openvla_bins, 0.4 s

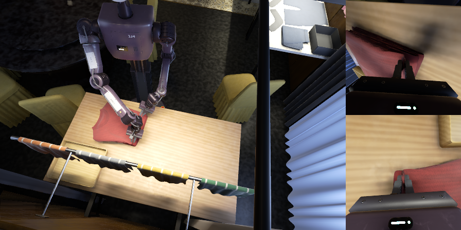R -289 186 1465, -27 68 69, -95 -28 -10, 8. L -241 -6 1565, -50 54 67, 86 38 34, 8. Base. Camera 2265, 4 -45 -89

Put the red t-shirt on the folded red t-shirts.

131 130 130 127 126 128 12 130 130 131 129 127 129 12 128 128 128
